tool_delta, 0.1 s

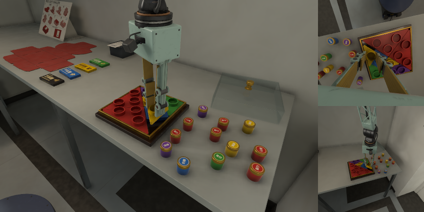R -8 323 471, 1 100 2, -55 -1 83, 41. Base. Camera 1236, 1 57 82, 100 -1 0

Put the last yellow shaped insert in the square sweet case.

R510490505501502500495 B500500500
